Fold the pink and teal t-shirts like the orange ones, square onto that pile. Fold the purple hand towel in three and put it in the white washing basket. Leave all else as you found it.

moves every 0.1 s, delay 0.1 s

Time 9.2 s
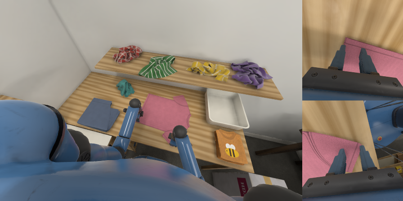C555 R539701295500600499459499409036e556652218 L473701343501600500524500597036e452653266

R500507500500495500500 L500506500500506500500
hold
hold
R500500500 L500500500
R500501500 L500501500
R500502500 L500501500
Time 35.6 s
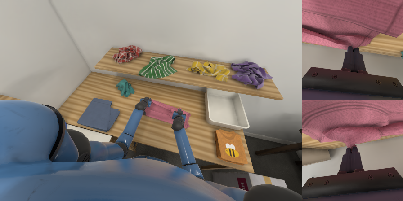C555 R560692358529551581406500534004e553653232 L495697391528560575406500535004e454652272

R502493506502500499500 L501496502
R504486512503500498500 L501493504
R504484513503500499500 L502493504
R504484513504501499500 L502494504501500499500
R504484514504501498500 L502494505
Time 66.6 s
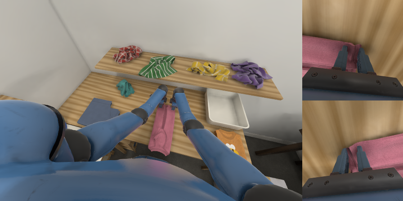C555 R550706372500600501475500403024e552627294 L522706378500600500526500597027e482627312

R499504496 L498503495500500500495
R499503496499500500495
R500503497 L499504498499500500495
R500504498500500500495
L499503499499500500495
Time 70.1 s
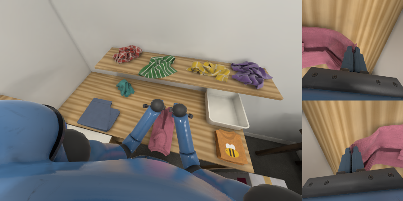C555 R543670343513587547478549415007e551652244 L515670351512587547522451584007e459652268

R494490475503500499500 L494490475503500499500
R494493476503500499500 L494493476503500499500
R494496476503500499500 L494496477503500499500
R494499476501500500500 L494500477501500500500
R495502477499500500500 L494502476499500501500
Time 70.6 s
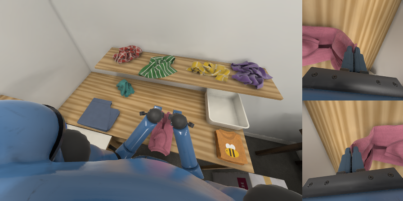C555 R540665330514584553479555419007e553653231 L511665337514584553522445581007e451653258

R495506477498500500500 L495505476498500501500
R495508477497500501500 L495508477497500500500
R495509476 L494510477497500500500
R494510476498500501500 L494511476498500501500
R495512478497500500500 L494512477498500501500
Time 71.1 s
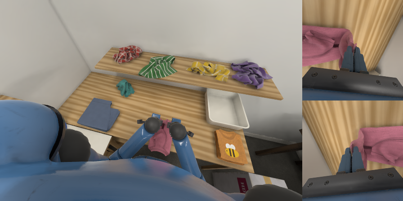C555 R537668316513585550479552417007e558652220 L508669324513586550522448583007e442653252

R495513479497500500500 L495513478498500501500
R495514480498500501500 L495513480498500500500
R496514481498500501500 L496513482497500500500
R496514482497500501500 L496514483496500501500
R496514484496500501500 L496515484496500501500
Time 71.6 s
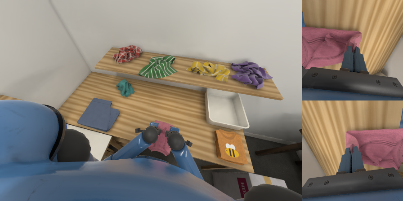C555 R534676305513587547478548415007e564651212 L505675313512588547522452585007e433651247

R497516486496500501500 L496516486496500501500
R497517487496500501500 L497517487496500501500
R497518487496500501500 L497519487496500501500
R497519487496500501500 L497519487496500501500
R497520487496500501500 L496520487496500501500
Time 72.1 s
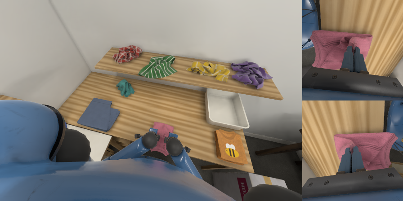C555 R532685297511591540477542412007e568649208 L503685305510591540523458588007e428650246

R498521487496500501500 L496521487496500501500
R498523487496500501500 L497522487496500501500
R497522488496500501505 L497522488496500501500
R498513492497500501500 L498514493
R500504497 L499504497
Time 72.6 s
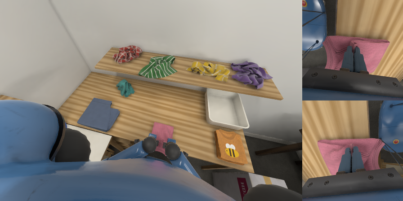C555 R531698290509594533477534409007e571648205 L501698297508594533524466591006e424649245

hold
hold
hold
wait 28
R498502494 L499502495
R497504489500500500533 L498504490500500500533
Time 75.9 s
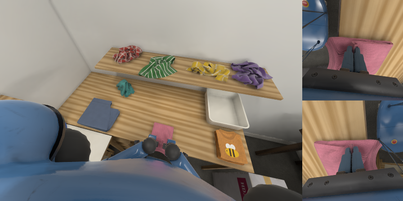C555 R531698289509594533476534409007e572648205 L501698297509594533524466591006e423648245

R498503491 L498503491
R499500495500500500539 L498500495499500500539
R499497497 L499497497
R499494498498500501540 L499494498498500501540
R499489498 L500490498498501501528
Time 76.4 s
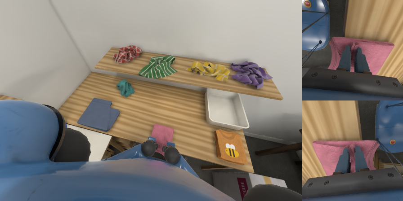C555 R530698285509594532476534409031e574647204 L500698293508594532524467591029e421648246

R500485498500500500517 L500486498500500500518
R500483498 L499482498
R500481499501500500505 L499481499501500500505
R501479500 L499480500
R501480500501500499500 L499480500501500500500
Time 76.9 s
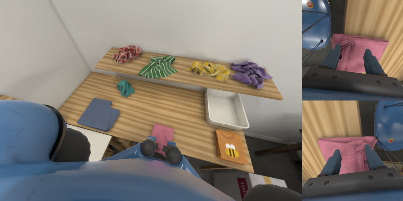C555 R530689285508594532476533409061e574647204 L500689293508594532524467591059e422648247

R501487500 L499487500
hold
hold
hold
hold
R498505498496500502509 L500504498496500501510
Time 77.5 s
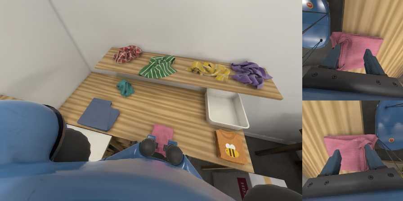C555 R530685285509594533476534409061e574647205 L500685293508594533524466591059e422648247

R496510496491500503519 L499509496491500502519
R497511496489500503500 L499511496490500502500
R498511497490500502520 L500511496490500502528
R498511497490500502500 L500511497490500503500
R498511498490500503500 L500511498490500503500
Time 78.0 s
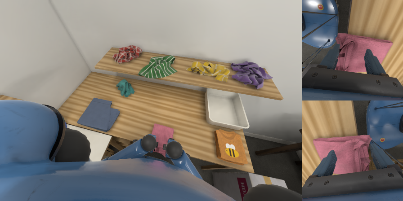C555 R529690283505598519475520405089e569649207 L499689291505598519525480595070e426649246

R499512499492500502500 L500512498492500502500
R500513499494500501500 L500513499495500501500
R500513499495500501500 L499513500496500501500
R500513500496500502500 L499513500495500501500
R500510500496500501500 L500510500496500501500
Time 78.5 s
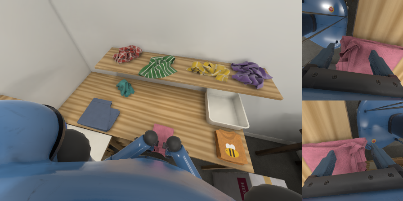C555 R528697282502600505475505403089e564650210 L499696290502600506526494596087e431651246

R500507499496500501500 L500507499496500501500
R499503495 L499503495
R497501490 L497501490
R496500485 L496500485
R496500482 L496500482
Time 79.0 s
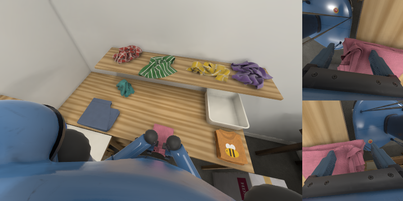C555 R527700279500600500475500403089e565650208 L498700287500600500526500597087e430650245

R496500484 L496500483
R496501486 L496501486
R497503488 L497503489
R498503490 L497503490
R498501494 L498502493
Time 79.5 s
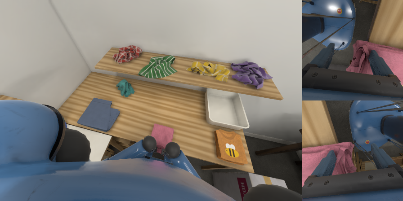C555 R526701272500600500475500403089e570648206 L497701280500600500526500597087e425649245

hold
hold
hold
hold
R500500500
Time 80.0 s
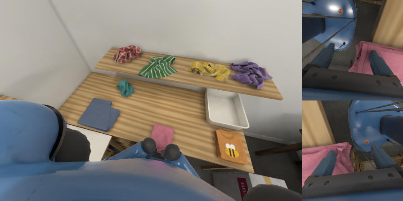C555 R525701270500600500475500403089e571648205 L496701278500600500526500597087e423649245

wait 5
R500500501 L500500501 B499500500
R501500502 L501500503 B498500500
R501500504 L501500504 B496500500
R501500505 L501499505 B494500500
R501500506 L501499506 B493500500
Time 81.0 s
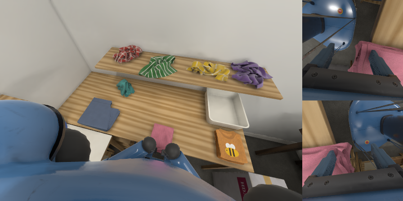C555 R525701272500600500475500403089e570648205 L496701280500600500526500597087e425649245

R502500508 L502500507 B492500500
R502499510 L502500509 B490500500
R503499511 L503500511 B489500500
R503500511 L503500511 B488500500
R503500512 L503500512 B487500500
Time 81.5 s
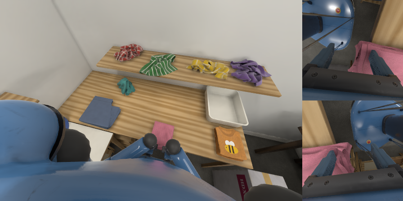C555 R527701277500600500475500403089e566650208 L498701285500600500526500597087e429650245

R503500513 L503499514 B486500500
R504500514 L504499514 B485500500
R504499515 L504500514 B485500500
R504499515 L504500515 B485500500
R503500516 L504500516 B484500500
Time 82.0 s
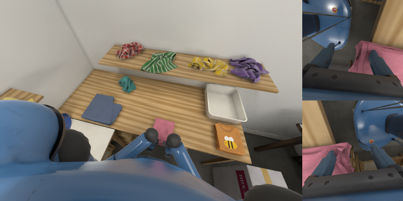C555 R529701285500600500475500403089e561651213 L500701293500600500526500597087e435652247

R504500516 L504500516 B483500500
R504500515 L503499515 B484500500
R504500515 L504499515 B484500500
R504500515 L504500515 B484500500
R504500515 L504500515 B484500500
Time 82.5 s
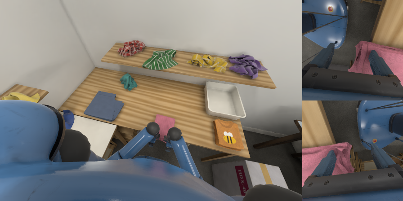C555 R531701294500600500475500403089e557652219 L502701302500600500526500597087e442653250

R503499514 L503500514 B485500500
R503499513 L503499514 B486500500
R503500513 L503500513 B487500500
R503500512 L504500512 B488500500
R503500512 L503500511 B489500500
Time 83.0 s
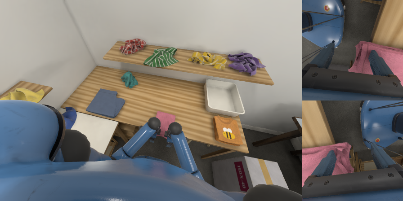C555 R533701301500600500475500403089e556653225 L504701309500600500526500597087e446653255

R502500510 L502499510 B490500500
R502500508 L502500509 B491500500
R502499507 L502500507 B493500500
R502500506 L502500506 B494500500
R501500504 L501500504 B495500500
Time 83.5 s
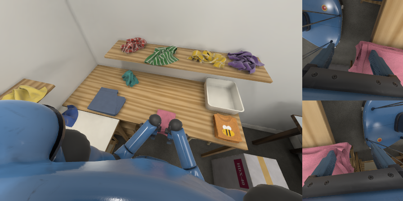C555 R534701306500600500475500403089e554653229 L505701314500600500526500597087e450653257

R500500503 L501500503
hold
hold
hold
hold
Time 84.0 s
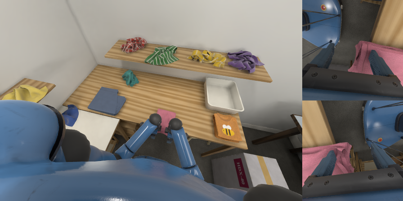C555 R534701306500600500475500403089e554653229 L505701314500600500526500597087e450653257

hold
R500502500507500498500 L500502500507500498500
R500505500513500497500 L500505500513500497500
R501506500515500496500 L500506500515500496500
R501505501516500496500 L500505500516500496500
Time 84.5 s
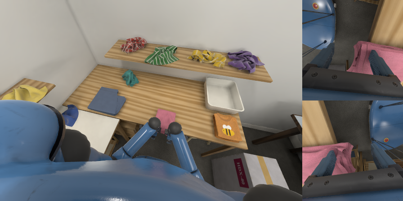C555 R534703307503599512475513404089e555653224 L505703314503599512526487596087e446653254

R501506501516500496500 L500505501516500496500
R501506502516500496500 L500506502515500496500
R501506502515500496500 L500506502515499496500
R501505502515500496500 L500505502516499496500
R501505502515500496500 L501505502515500496500
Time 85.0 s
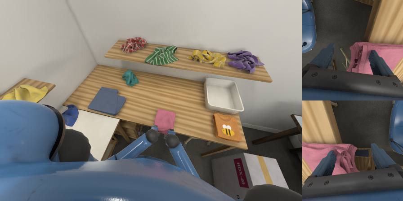C555 R535706308511591541477542412089e562651212 L505706315510591541523458588087e435651246

R501505502515500496500 L501506502515501496500
R501506503515500496500 L500506503515500496500
R501506503515500497500 L500505504515500496500
R501505504515500497500 L501505504515500496500
R502505504515500496500 L501505504515500496500
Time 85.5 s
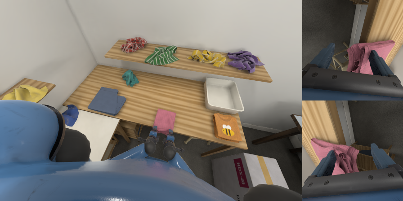C555 R535709309517574565481567428089e569649207 L506709317517574565519433571087e426649245

R501505505515500496500 L501505505514500496500
R501505505514500497500 L501505505513500497500
R501503503508500498500 L501503503508500498500
R500500501 L501501500503500499500
hold
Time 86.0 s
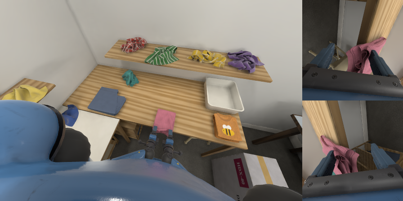C555 R536711311521557579486582444089e572648208 L507711319521557579515418556087e424649248

hold
hold
hold
R501501502506500499500 L500501503505500499500
R501502504511501497500 L500502505510500497500
R501503504512501497500 L501502504512500497500
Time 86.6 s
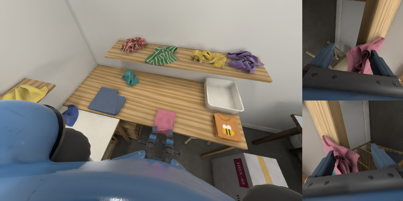C555 R536712312522550583487586451089e572649210 L507712320522551583513414549087e424649249

R501502504512500497500 L501501504513500497500
R501502504513500497500 L501502504513501497500
R501501504512500497495 L501501504511501497495
R501498504507500498500 L501498504506500498500
R501494503 L501494503
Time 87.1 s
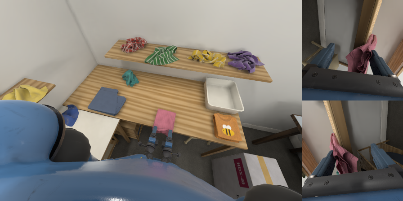C555 R537713314525531592492595470089e570650214 L507712322525532591508405531087e427650251

R501493502 L500493502
R501493501500500500495 L500493501500500500495
R500492502 L501492502
R500493502500500500495 L501492503501500500495
R501492502 L500492503
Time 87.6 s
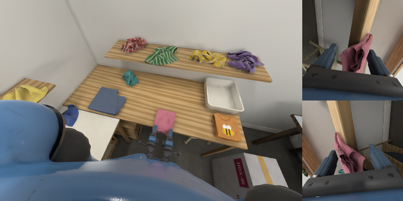C555 R537708316525531592492595470075e571650213 L508708323525531592508405530072e427650250

R501491502500500500495 L500492502500500500495
R501491503 L501491502
R501492503500500500495 L501491502500500500495
R501492502 L500493502
R500494501500500500495 L500494502500500500495
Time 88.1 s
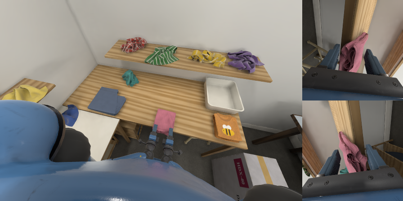C555 R537704317525531592492595470065e571649211 L508704325525531592508405530062e426650249

R500496501
R500499501500500500495 L500498500500500500495
hold
R500500500500500500495 L500500500500500500495
hold
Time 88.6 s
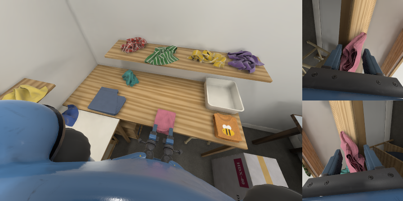C555 R537703317525531592492595470050e571649210 L508703325525531592508405530047e425649249

R500500500500500500495 L501500500500500500495
hold
R500500500500500500495 L500500500500500500495
hold
R500499500500500500495 L499500500500500500495
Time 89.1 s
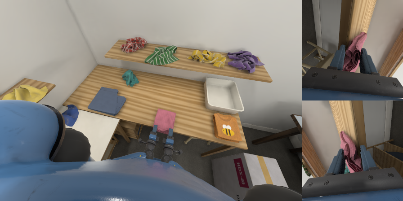C555 R537703317525531592492595470040e571649210 L508703325525531592508405530038e425650249

hold
R500500500500500500495 L500499500500500500495
hold
R500500500500500500495 L500500500500500500495
hold
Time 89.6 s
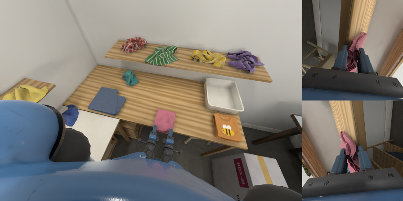C555 R537703317525531592492595470025e571649210 L508703325525531592508405530023e425649249

R500500500500500500495 L500500500500500500495
hold
R500499500500500500495 L500500500500500500495
hold
R500500500500500500495 L500500500500500500496
